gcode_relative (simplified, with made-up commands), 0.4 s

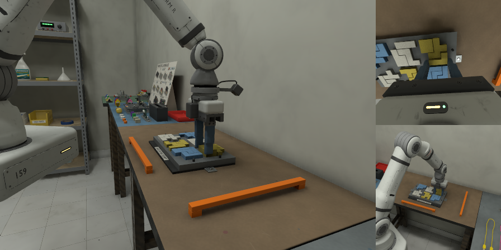R 572 90 42, 1 -1 -100, 46 -89 1, 46. Camera 583 -454 221, -9 97 -22, 99 10 2

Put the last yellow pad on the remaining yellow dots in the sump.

G91 G1 X0.5 Y-0.2 Z-6.7 A0.0 B0.0 C0.0 S42.6
